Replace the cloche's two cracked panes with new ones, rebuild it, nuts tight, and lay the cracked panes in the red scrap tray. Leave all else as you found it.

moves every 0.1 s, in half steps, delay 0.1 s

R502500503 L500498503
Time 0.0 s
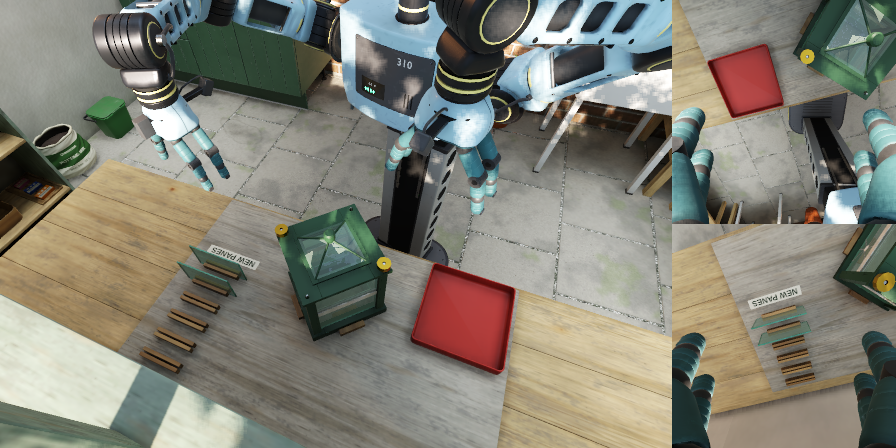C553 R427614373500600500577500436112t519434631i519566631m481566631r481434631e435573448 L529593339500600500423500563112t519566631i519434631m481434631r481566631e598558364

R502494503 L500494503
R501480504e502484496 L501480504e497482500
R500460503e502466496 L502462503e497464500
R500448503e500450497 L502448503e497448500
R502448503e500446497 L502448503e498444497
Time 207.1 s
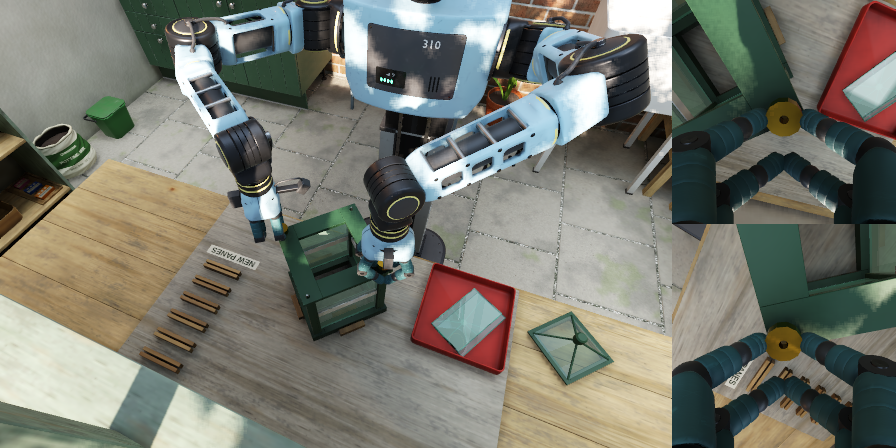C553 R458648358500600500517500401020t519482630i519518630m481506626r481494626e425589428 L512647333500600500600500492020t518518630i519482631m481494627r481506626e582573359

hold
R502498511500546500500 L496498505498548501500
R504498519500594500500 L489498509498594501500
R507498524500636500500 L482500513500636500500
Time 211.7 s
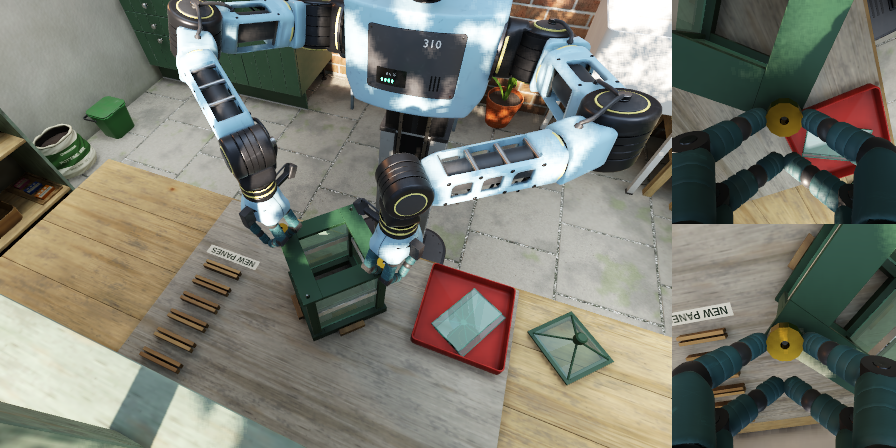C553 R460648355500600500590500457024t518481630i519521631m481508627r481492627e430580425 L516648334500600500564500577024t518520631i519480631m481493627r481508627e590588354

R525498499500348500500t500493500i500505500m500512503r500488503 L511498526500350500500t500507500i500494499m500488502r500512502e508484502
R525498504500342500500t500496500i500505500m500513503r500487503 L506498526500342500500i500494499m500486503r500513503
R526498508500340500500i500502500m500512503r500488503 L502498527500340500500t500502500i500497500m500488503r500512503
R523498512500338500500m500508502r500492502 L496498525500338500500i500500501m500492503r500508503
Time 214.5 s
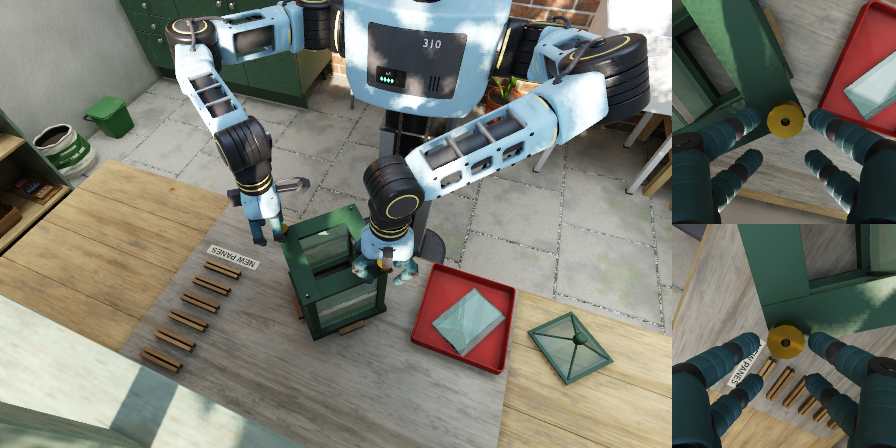C553 R458648358500600500517500401035t518475631i519526631m481525631r481475631e425589428 L512648333500600500600500491034t518525631i519475631m481475631r481525631e582572359

hold
Rt500506499i500495500m500494500r500505500 Lt500495501i500506500m500505500r500494500
R502500503500504500500i500490500m500490500 L503500501500504500500t500490501r500490500
R502500503500508500500t500506500m500495500r500505500 L501500502500508500500i500506500m500505500r500495500
R503500505500518500500t500504500i500496500m500495500r500505500 L499500503500518500500t500494500i500506500m500505500r500495500
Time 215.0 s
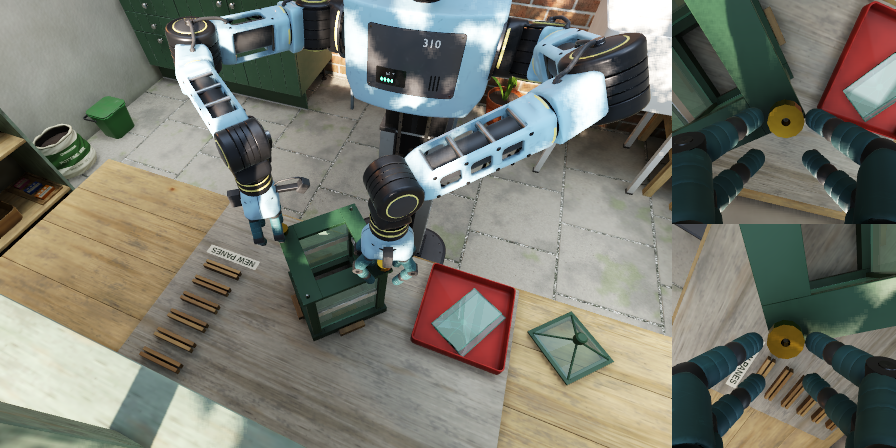C553 R458648358500600500516500401025t518480631i519521631m481519631r481479631e425589428 L512648333500600500600500491024t518520632i519480631m481479631r481519631e582573359

R503500512500554500500t500504500i500502500m500497500r500505500 L491498505500556500500t500501499m500505500r500497500
R502500520500598500500t500501500i500498500m500499500r500501500 L484498509500598500500t500495498i500505498m500503499r500497499
R504498523500632500500t500504498i500490497m500493497r500507497 L482500513500632500500t500489496i500512495m500509496r500490496
R510498524500650500500t500508497i500481494m500486495r500513495e496490509 L482500517500650500500t500484494i500518492m500515493r500484493
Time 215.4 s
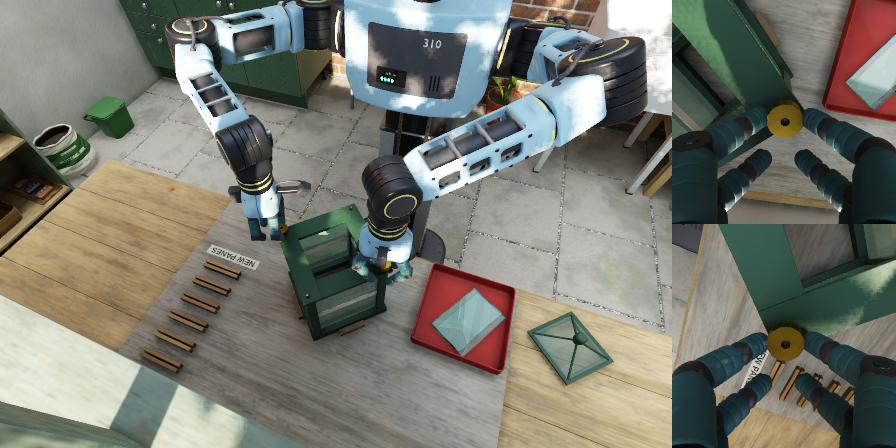C553 R458648360500600500486500401023t518482631i519521632m481516631r481483631e424589429 L511648333500600500592500461022t518520632i519482632m481483631r481516631e581575359

R516498523500658500500t500512495i500477491m500482492r500517492 L484498521501658502500t500483494i500519492m500516493r500484493
R519498521500660500500m500487494r500513494 L487498526501660502500
R524498516500662500500t500513495m500492496r500508496 L493498527501662502500m500506498
R525498511500662500500 L497498530501662502500r500494498
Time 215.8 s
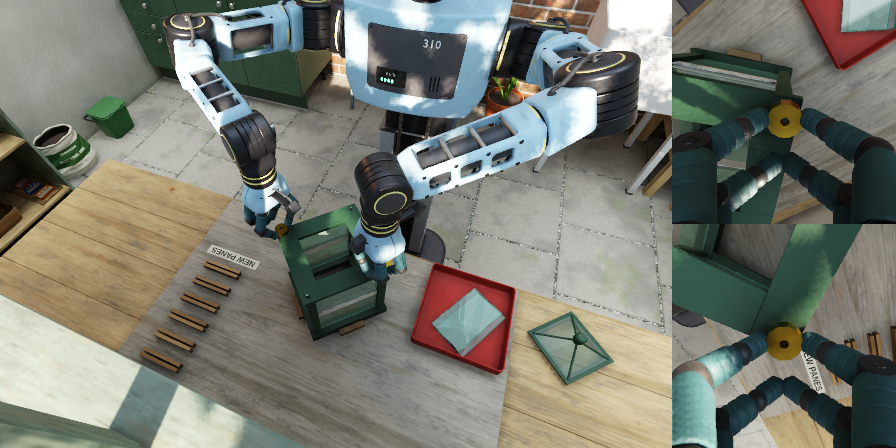C553 R460648363500600500418500442020t518482630i519519631m481505627r481493627e424588431 L508648336500600500535500406019t519518631i519483631m481493626r481505626e581578358

R526498505500662500500i500479491r500507497e509488488 L503498528500662500500e509512495
R526498501500662500500e511486484 L507498528500662500500e511510496
R525498495500662500500e514488480 L513498527500662500500
R523498491500662500500e516488479 L516498523500662500500
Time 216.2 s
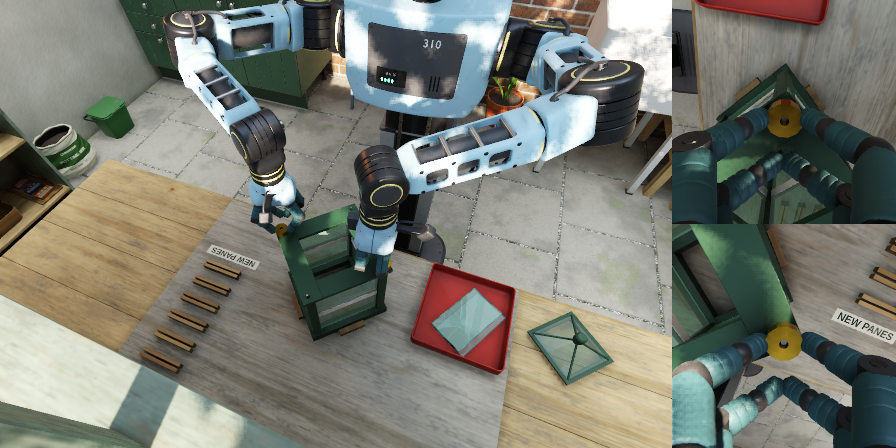C553 R464648364500600500403500523020t518482630i519518631m481505627r481493627e425586429 L509648339500600500453500412019t519518631i519482631m481493627r481505627e583580357

R518498487500662500500 L521498520500662500500
R515498482500662500500 L524498516500662500500
R509498481500662500500 L525498511500660500500
R504498479500664500500 L526498505500660500500
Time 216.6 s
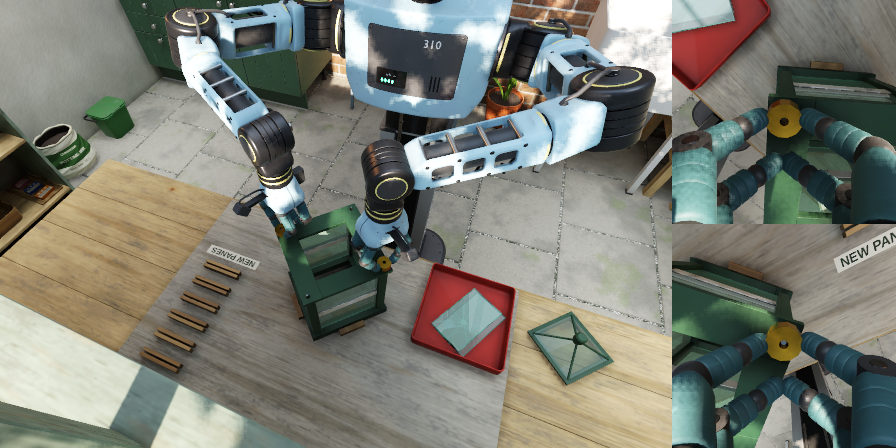C553 R467648361501600500452500588020t518482630i519518631m481505627r481493627e427585426 L511648342500600500403500477019t519517631i519482631m481493627r481505627e587582356

R499498478501664502500e517488478 L525498499500662500500e522514494
R492498479501662502500e517486481 L525498495500662500500e520512495
R489498481501662502500 L522498490500662500500i501520491m500506497r500494497
R484498484499662503500 L518498487500662500500
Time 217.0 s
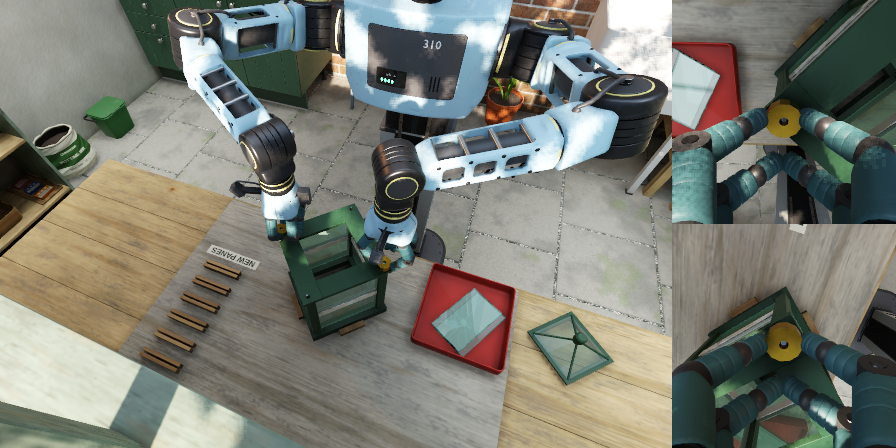C553 R467648357500600500534500594020t518482630i519518631m481505627r481493627e430583424 L515648341500600500418500557019t519517631i519482631m481493627r481505627e590584355

R480498489499662503500 L513498483500662500500
R477498493498662501500 L509498481500662500500
R475498496500662500500 L504498479500662500500
R473498502500662500500e502488503 L499498478500662500500
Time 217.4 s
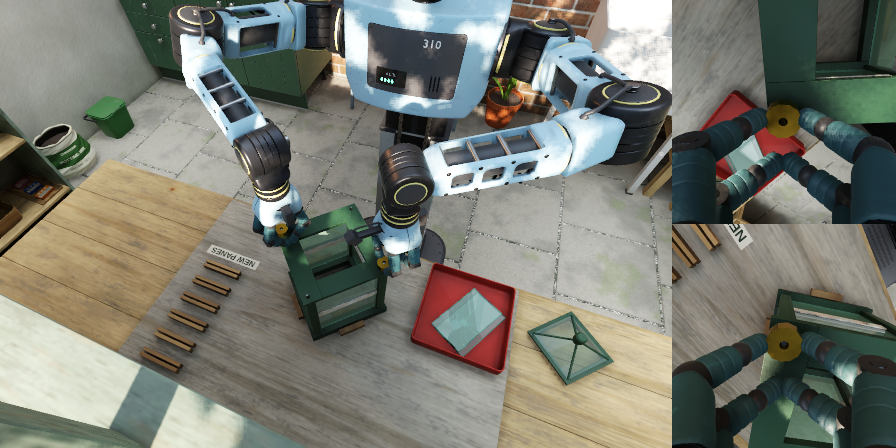C553 R464648354500600500593500537020t518482630i519518631m481505627r481493627e430582423 L517648338500600500488500599019t519517631i519481631m481493627r481505627e592587355

R473498509500662500500e501484506 L492498479500662500500e483510498
R475498512500656500500 L489498481498654501500
R482498513500616500500 L490498487498614501500
L494498494498570501500
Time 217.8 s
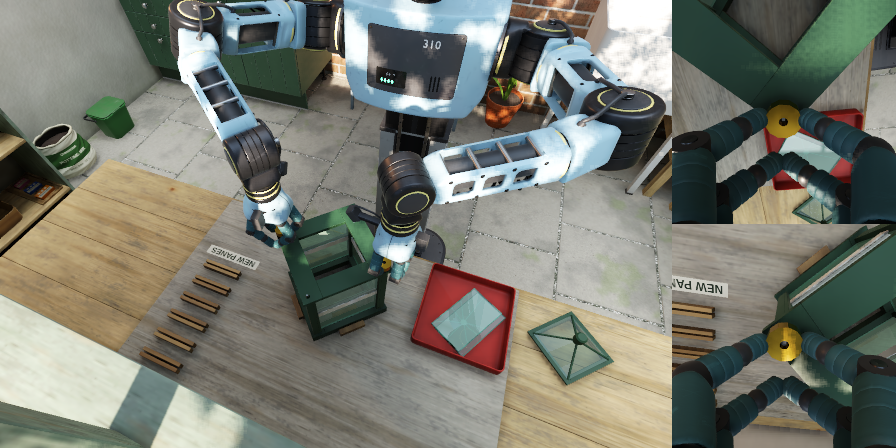C553 R461648355500600500590500456020t518483630i519518631m481505627r481493627e430580425 L516648335500600500565500576019t519517631i519482631m481493627r481505627e590588354

hold
hold
R500498504501504502500
hold
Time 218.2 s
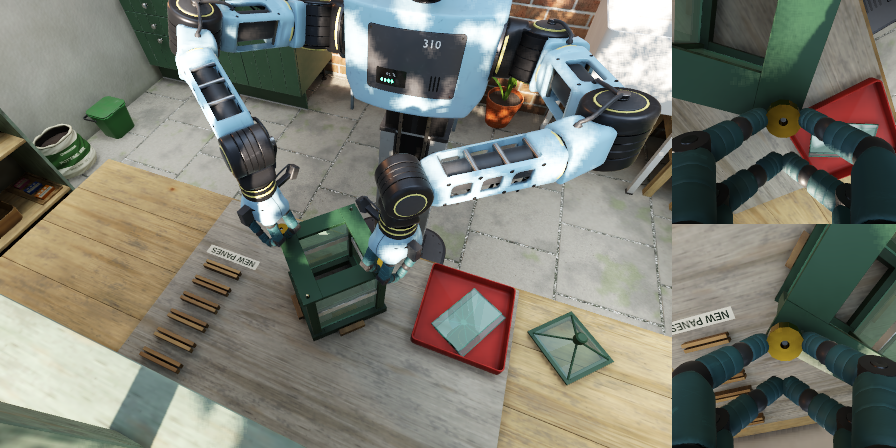C553 R460648355500600500579500438020t518483630i519519631m481505627r481493627e430579425 L515648334500600500580500560019t519517631i519482631m481493627r481505627e589588354

hold
hold
R502498503500492500500t501509497i499483494m500495498r500505498 L502498503500494500500t500490497i501516494m500505498r500496498
R504498502500480500500t500503499i500494498m500498499r500502499 L502498503500480500500t500496499i500506498m500502499r500499499
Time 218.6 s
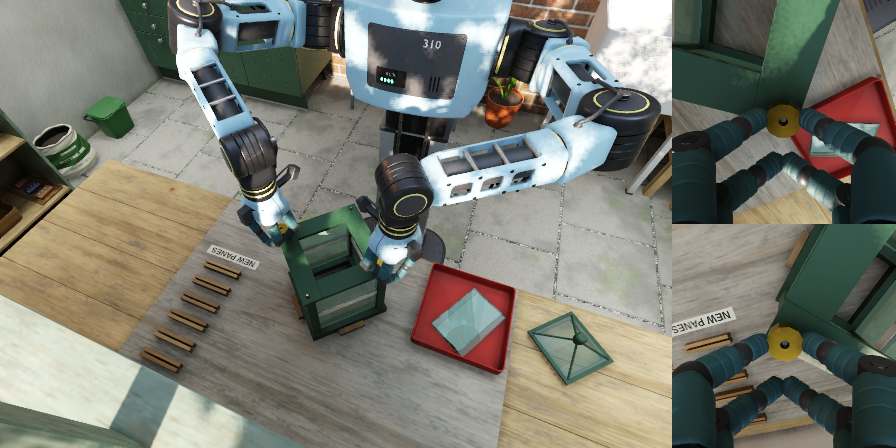C553 R460648355500600500578500438020t518483630i519519631m481505627r481493627e430579425 L515648334500600500580500560019t519517631i519482631m481493627r481505627e589588354

R509498499502440499500t500499500i500501500m500501500r500499500 L508498509500442500500t500501500i500499500m500499500r500501500
R515496498502398499500t500497500i500503500m500503500r500497500 L511498515500400500500t500503500i500497500m500497500r500503500
R521496497500364500500t500495500i500505500m500505500r500495500 L512498521500366500500t500504499i500495500m500495500r500505500
R525498499500348500500t500492500i500506499m500513502r500489502 L511498523500348500500t500508499i500492499m500488502r500514502e508486502
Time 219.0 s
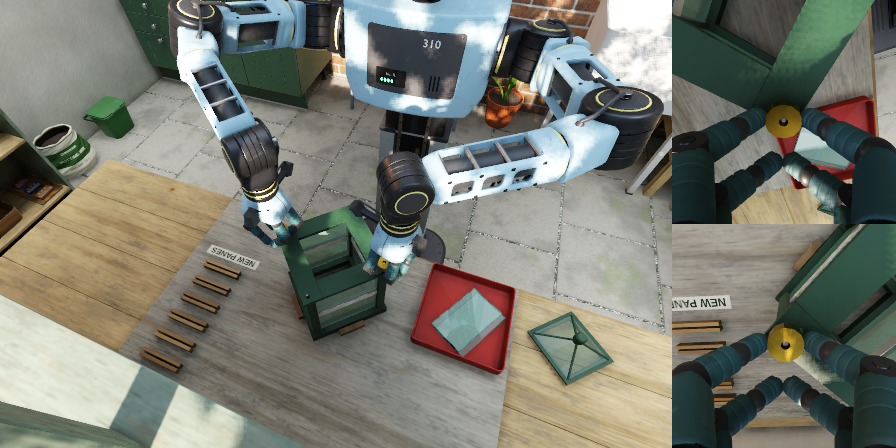C553 R461648355500600500597500474026t518480630i519522631m481508627r481490627e430580424 L516648335500600500549500587026t519520631i519479631m481490627r481508627e591588354

R527498503500342500500t500495500i500505499m500515503r500487503 L506498526500342500500i500493500m500487503r500515503
R526498508500340500500t500497501i500502500m500513504r500488504 L502498527500338500500t500503500i500498500m500488503r500513503
R524498514500338500500i500499500m500509502e499508498 L497498527500338500500r500508502
R520498518500338500500r500495501e497506502 L492498526500338500500
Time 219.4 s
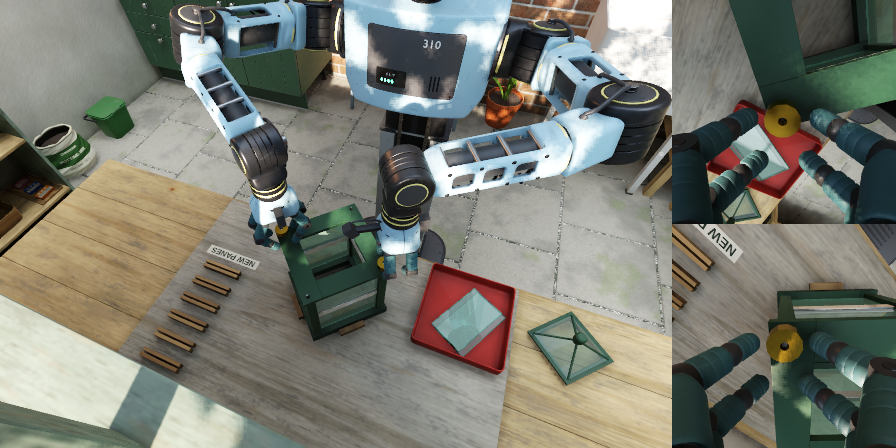C553 R465648355500600500584500554035t518475631i519526631m481522630r481478631e430583423 L517648339500600500469500595036t519526631i519474631m481478630r481522630e591585355

R518500522500338500500i500499500e494506506 L486498524500338500500m500497501r500503501
R512500525500340500500m500502501r500498500e490508511 L482498520500338500500
R509500527500338500500 L479498515500338500500
R502498527500338500500 L478498510500338500500
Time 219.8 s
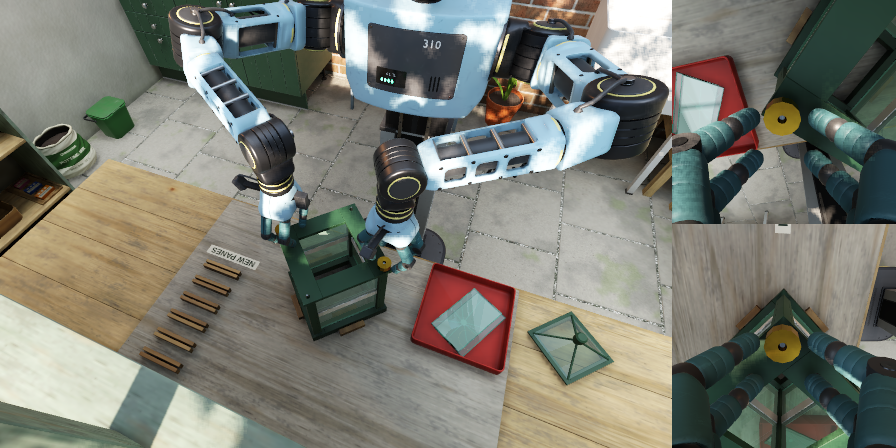C553 R467648359500600500515500599034t518475631i519525631m481525631r481475631e429583425 L514648342500600500408500540035t519525631i519475631m481475631r481525631e589583355

R497498527500338500500 L477500504500338500500
R492498526502338499500 L477500500500338500500e470482508
R488498523502340499500 L478498494500338500500e470484508
R483500519500340500500 L480498489500340500500e470484508
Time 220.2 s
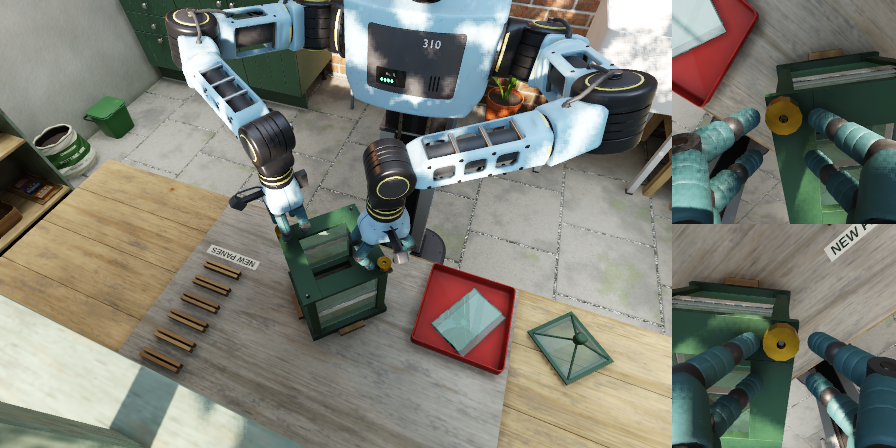C553 R466648362500600500436500577034t518475631i519525631m481526631r481475631e426585428 L510648342500600501409500457035t519525631i519475631m481475631r481525631e585581356

R481500516500338500500 L484498484500340500500
R478500510500338500500 L488498479498338501500
R478498506500338500500e493508509 L492498479498338501500
R477498500500338500500e495506507 L499498478498338501500
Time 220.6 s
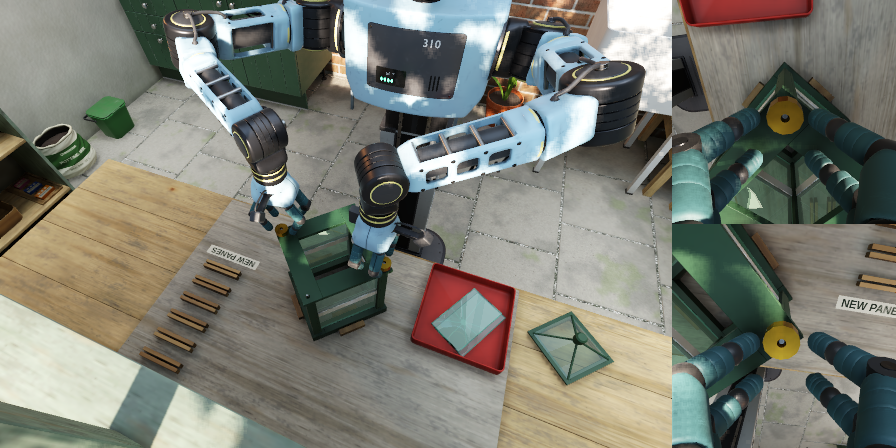C553 R463648364500600500400500503034t518475631i519525631m481526631r481475631e424587430 L508648339500600500472500404035t519525631i519475631m481475631r481525631e582579357

R478498494500338500500e498506501 L503500477500338500500
R480498489500338500500e501506497 L508500479500338500500
R482498485500338500500 L513498479500338500500
R485500483500338500500 L517498481500340500500
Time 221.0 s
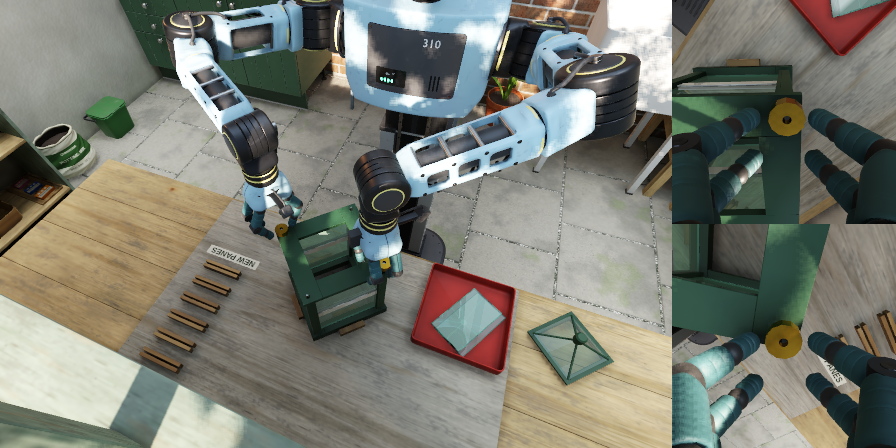C553 R459648362500600500431500427034t518475631i519525631m481526631r481475631e424588430 L508648335500600500553500415035t519525631i519475631m481475631r481525631e581577358

R491500480500338500500 L521498485500340500500
R497500479500346500500 L523498489500346500500
R500498484500386500500 L520500495500386500500e503482505
R501498490500432500500 L512498497500430500500
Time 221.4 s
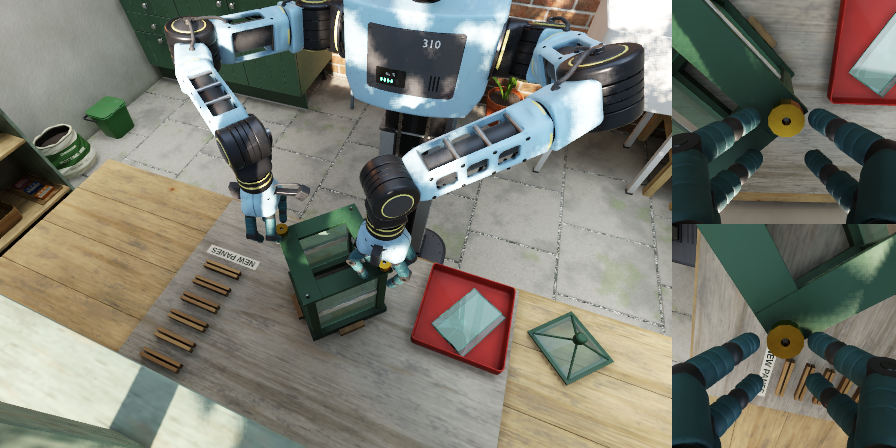C553 R458648359500600500504500400034t518475631i519525631m481526631r481475631e425590428 L511648333500600500598500478035t519525631i519475631m481475631r481525631e582574359

hold
hold
hold
hold
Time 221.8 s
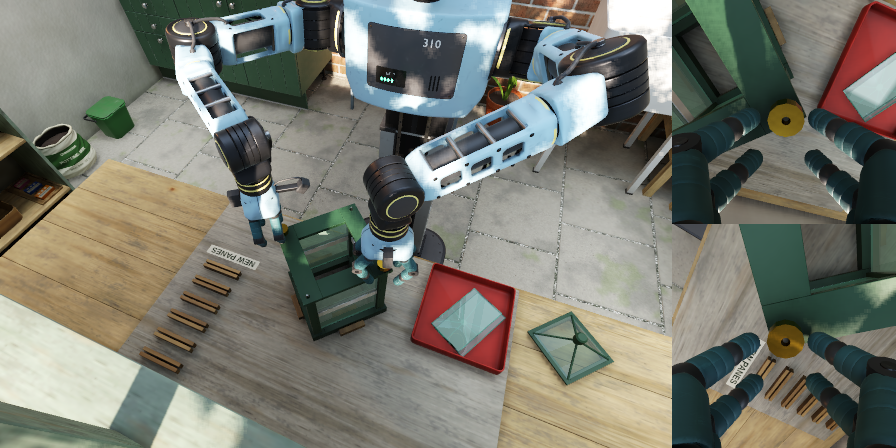C553 R458648358500600500517500401034t518475631i519525631m481526631r481475631e425590428 L512648333500600500600500492035t519525631i519475631m481475631r481525631e582573359

Rt500505500i500494500m500494500r500505500 L504500502500502500500t500495500i500506500m500505500r500495500
R502498503500504500500i500490500r500510500 L502500503500506500500t500490500i500510500
R502498503500508500500t500506499i500493500r500506500 L502500503500508500500i500505500m500505500r500495500
R503498505500518500500t500506500i500499500m500494500r500504500 L499498503500518500500t500496500i500505500m500505500r500495500
R503500512500554500500t500505500i500501500m500495500r500503500 L493498504500556500500t500502500i500501500m500505500r500495500
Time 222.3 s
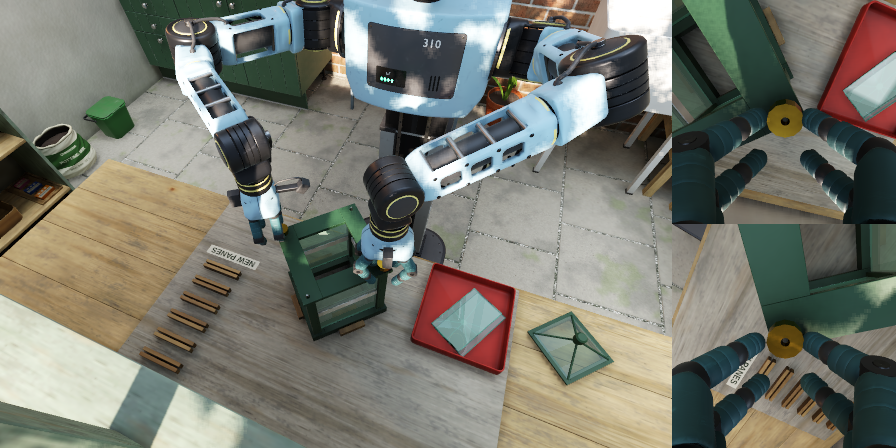C553 R458648358500600500515500401024t518480631i519520631m481520631r481482631e425590428 L512648333500600500599500490022t519519631i519480631m481480631r481520631e582573359

R502500520500598500500t501500500i500497499m500498499r500501500e496490509 L486498508500598500500t500498500m500501500r500499500
R507500524498632501500t500504498i500488497m500492497r500508498e494492513 L482500513500632500500t500493498i500509497m500507498r500493498
R511500523500652500500t500508496i500480493m500486494r500514494e496490509 L482500517500650500500t500487495i500516494m500513494r500487494
R516498523500658500500t500512495i500477491m500483492r500518492 L484500521499658503500t500484494i500520492m500518492r500482492
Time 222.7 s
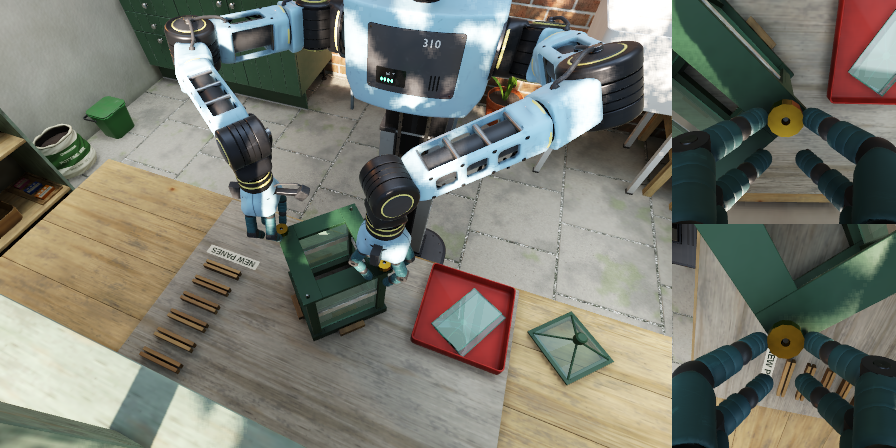C553 R458648361500600500467500405022t519482631i519520631m481514630r481486630e424589430 L510648334500600500583500445022t519520632i519481631m481484630r481516630e581576358

R521498520500660500500m500487494r500513494 L488500523501660502500m500513494r500487494
R524498516500662500500t500513495i500478491 L492498526501662502500m500507497r500493497
R525498511500662500500 L496498528500662500500m500505498
R525498504500662500500t500512496e509488488 L503498528500662500500
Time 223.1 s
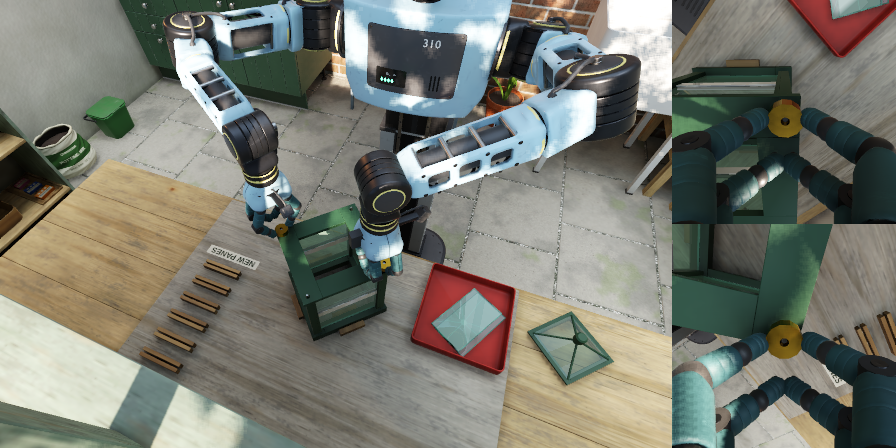C553 R461648364500600500408500461020t518482630i519519631m481506627r481494627e424588431 L508648337500600500515500401021t519519631i519482631m481494626r481506626e581579357

R525498499500662500500e511488484 L507498528500662500500
R524498493500662500500e514488480 L511498526501662502500
R522498490500662500500e516488479 L516498523501662502500
R519498484500662500500e516488476 L518500519500662500500e520510495
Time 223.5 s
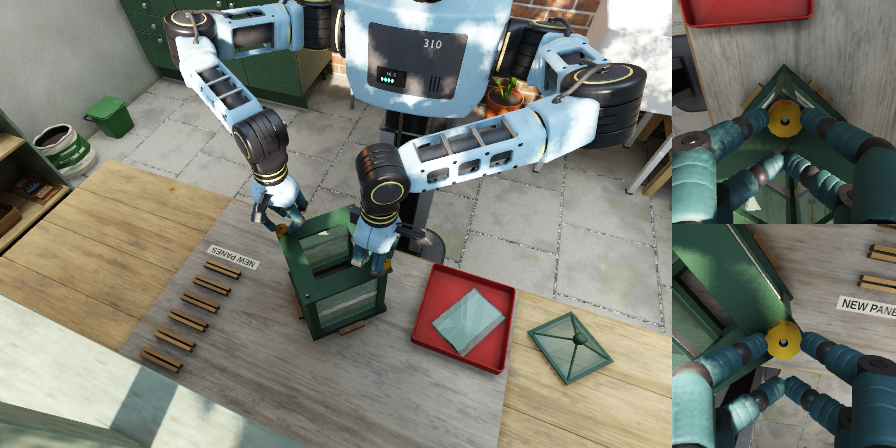C553 R465648363500600500410500543021t518482631i519518631m481506627r481494627e425586429 L509648340500600500436500424021t519519631i519482631m481494627r481506626e584581356

R515498482500662500500e518488475 L522498515500662500500e525510495
R508498479498662501500 L525498511500662500500e522510494
R503498477498662501500 L525498506500662500500e526516494
R497498476499662503500 L523498500500662500500e520512495
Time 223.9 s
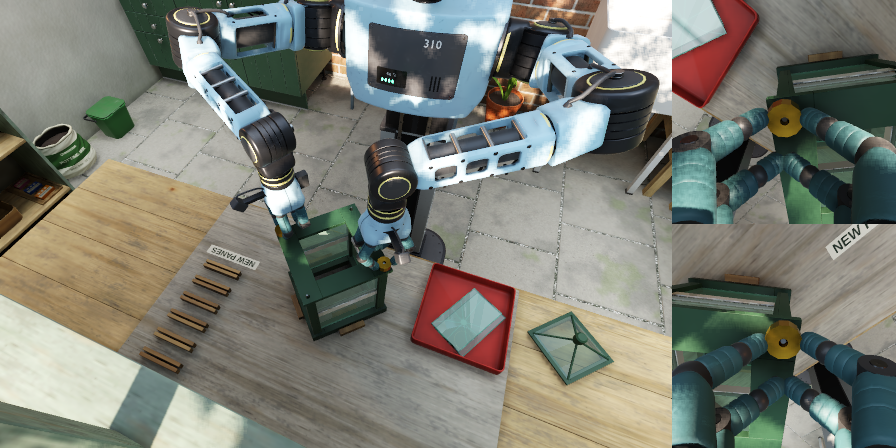C553 R467648360500600500472500596021t518482631i519518631m481506627r481494627e428584426 L513648342500600500400500498021t519518631i519482631m481494627r481506626e588582356

R491498477500664500500 L523498496500662500500
R486498480500664500500 L520498491500662500500
R481498483500664500500 L518498487500662500500
R479498487501662502500 L513498483500662500500
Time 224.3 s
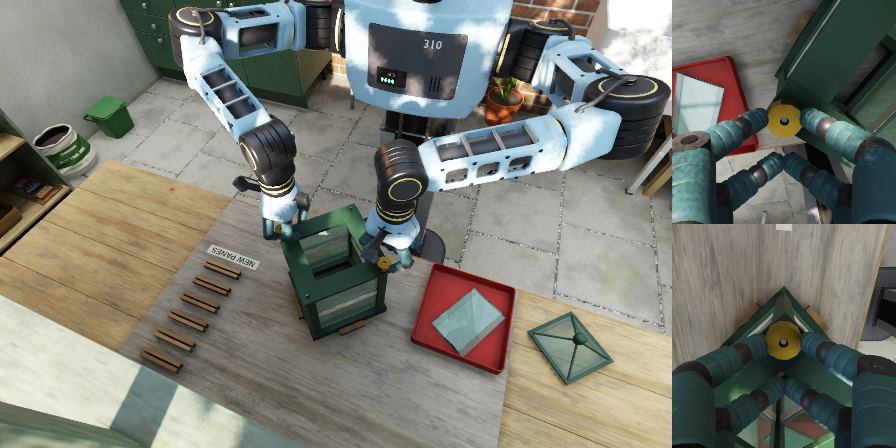C553 R467648356500600500553500585021t518482631i519518631m481506627r481494627e430583423 L516648340500600500432500573021t519518631i519481631m481494627r481506626e591584355

R474498492501662502500 L509500481499662498500
R473498497501662502500e504488500 L505498481500662500500
R472498503501662502500e502486503 L500498479500662500500
R473498509500662500500e500484507 L493498481500662500500
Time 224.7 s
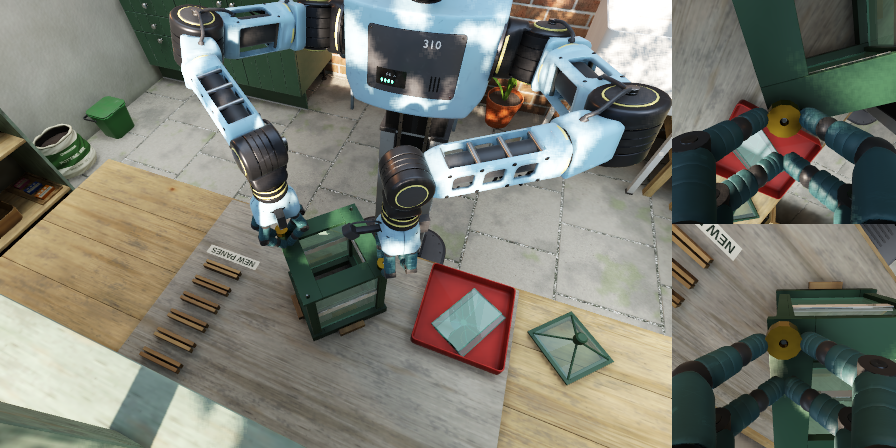C553 R464648354500600500599500516021t518482631i519519631m481506627r481494627e430581423 L517648337500600500510500600021t519518631i519481631m481494627r481506626e591587354

R475498512500654500500 L490498483500654500500i501520492
R482498513500614500500 L491498489498614501500
R490498511501570502500 L495498496498568501500
R496498509 L499498498
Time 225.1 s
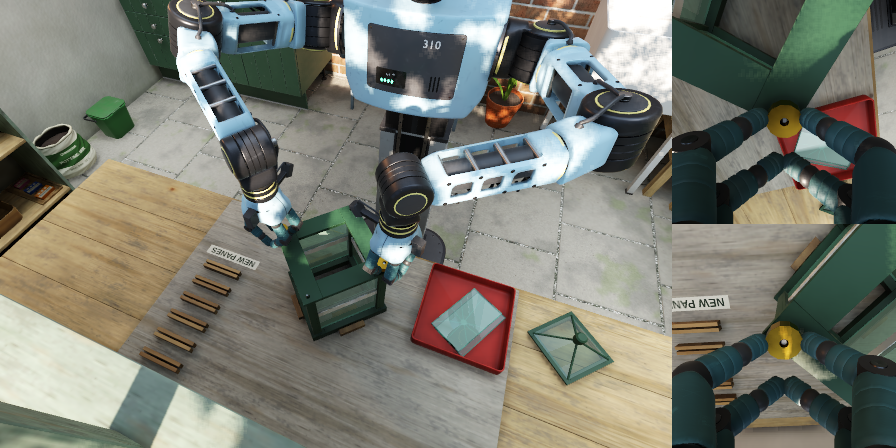C553 R460648355501600500584499445021t518482631i519519631m481506627r481494627e430580425 L515648334500600500574500567021t519518631i519482631m481494627r481506626e590589354

Lt499488496i501517493m500503499r500498499
L503498501500504500500t499492498i501511496m500497501r500503501
Lt499491497i501513495m500499500r500501500
Lt500489496i501515494m500501499r500498499
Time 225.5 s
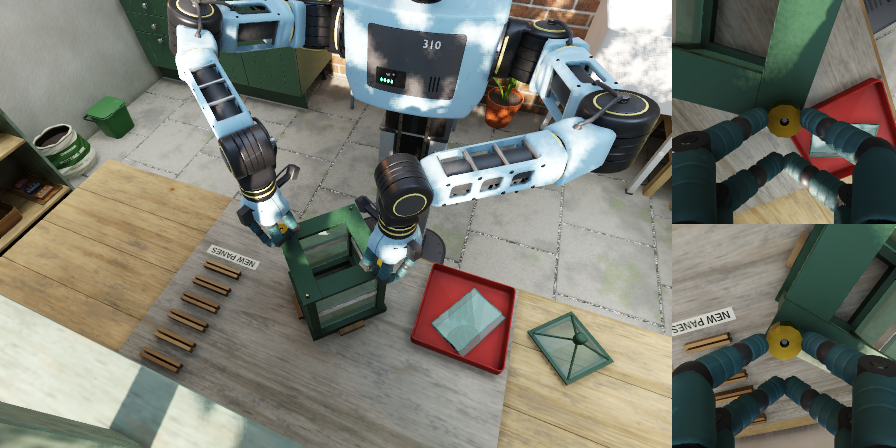C553 R460648355500600500578500438021t518482630i519519631m481506627r481494627e430579425 L515648334500600500580500560021t519519631i519481631m481493627r481507627e589589354

R500498504500498500500i499478491 Lt500488495i501517493m500504498r500496498
Rt501509497i499483494m500494498r500506498 Lt500490497i501514495
R502498503500492500500t500503499i500494498m500498499r500502499 L504498502500494500500t500497499i500505499m500501500r500499500
R505498504500480500500t500499500i500501500m500501500r500499500 L505498504500480500500t500502500i500499500m500498501r500502501
R510498501500440500500t500497500i500503500m500503500r500497500 L510498508500442500500t500504500i500497500m500496501r500504501e503490501
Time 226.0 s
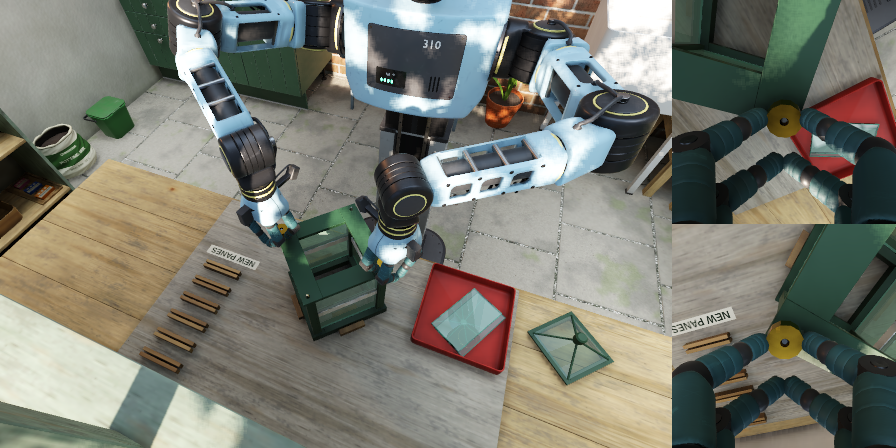C553 R459648355500600500579500439022t518482631i519520631m481507627r481494627e430579425 L515648334500600500579500561022t519519631i519481631m481493627r481507627e590589354

R517498497500398500500t500495500i500504500m500505500r500495500 L514498515500400500500t500505500i500495500m500494501r500506501
R523498496500364500500t500492500i500506499m500512502r500487502 L512498521500366500500t500506500i500493499m500488502r500512502
R525498499500348500500t500495500i500503499m500513503r500486503 L511500526500348500500t500503500i500496500m500487503r500513503
R525498504500342500500m500512503r500488503 L506500526500342500500m500489503r500511503
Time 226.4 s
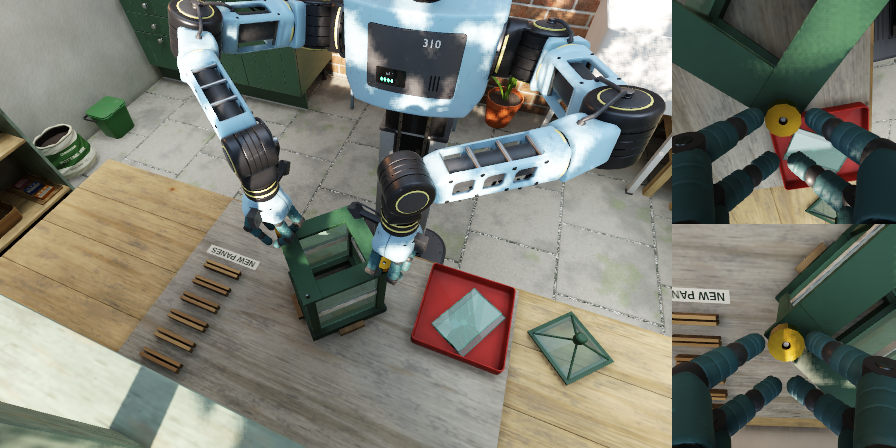C553 R462648355500600500599500484033t518476631i519525631m481514628r481486628e430581424 L517648336500600500541500591033t519525631i519475631m481485628r481514628e591587354

R526498508500340500500i500499500m500508502r500492502 L502498527500338500500m500493502r500508502
R524500514500340500500t501500500m500505501 L497498527500338500500m500496501e495486503
R522498517500338500500m500503501r500497501e498508501 L492498526500338500500e489482504
R518500522500338500500e494506506 L488498523500338500500m500498500
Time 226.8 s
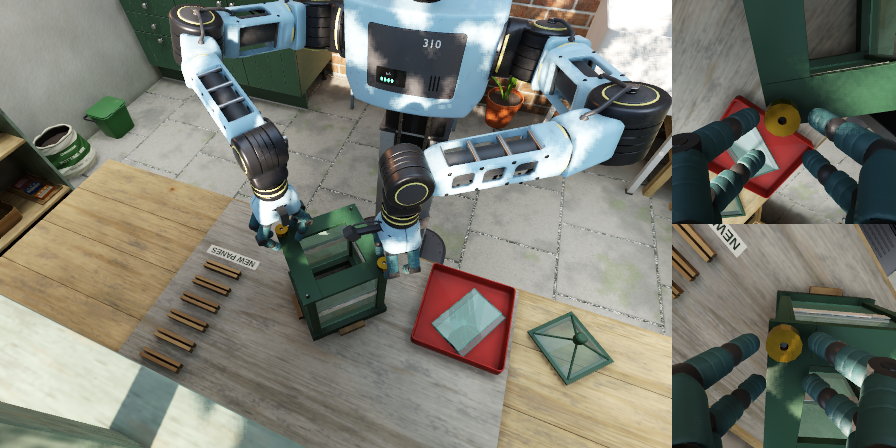C553 R465648356500600500578500563034t518475631i519525631m481523630r481477630e430583423 L517648339500600500459500591035t519525631i519474631m481477631r481524631e591585355

R512498525500338500500 L482498520500338500500
R508500525500338500500 L480498514500338500500
R502500527500340500500 L477500509500338500500
R496500525500340500500 L477500504500338500500
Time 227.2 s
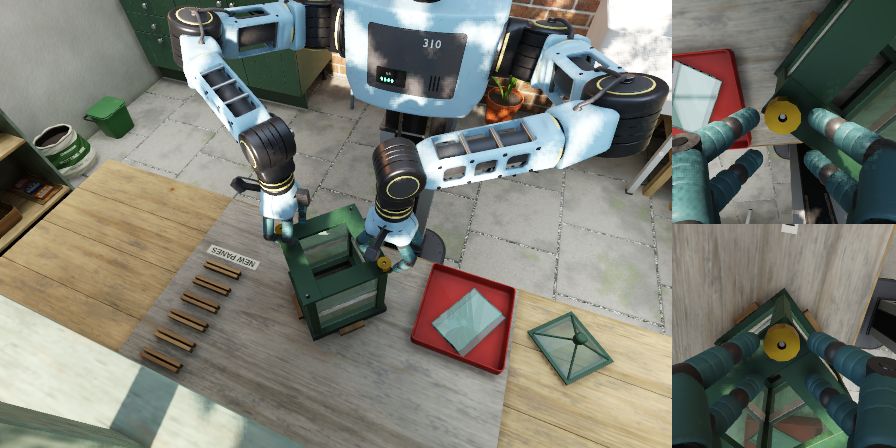C553 R467648359500600500504500600034t519475631i519525631m481525631r481475631e428584425 L514648342500600500405500530035t519525631i519474631m481475631r481524631e588583355

R492498526500338500500 L477500500500338500500
R488498523500338500500e486508520 L478498494500338500500
R484498521500338500500e488506519 L478498490500340500500e470486508
R480498517500338500500 L484498484500340500500
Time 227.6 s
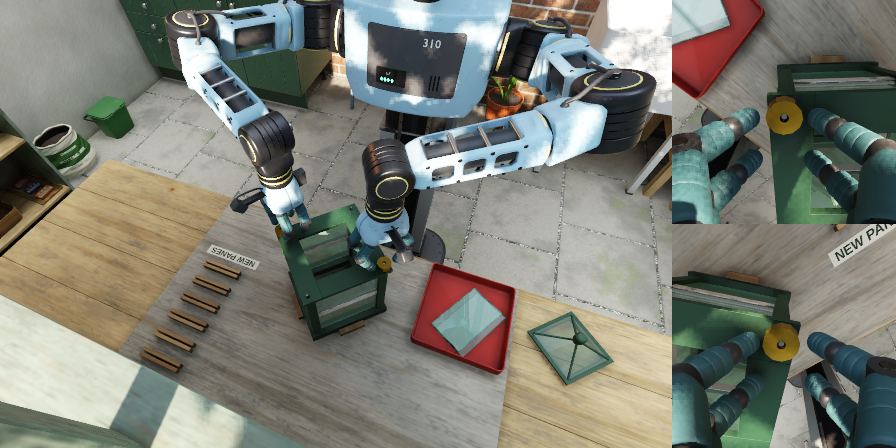C553 R466648362500600500428500570034t519475631i519525631m481525631r481475631e426586428 L510648342500600501415500448035t519525631i519474631m481475631r481524631e584581356

R478498510502338499500 L487498482500340500500
R477500504502338499500 L492500479500338500500
R477500500500340500500 L496498477498338501500
R478500494500340500500e498508501 L502498476498338501500
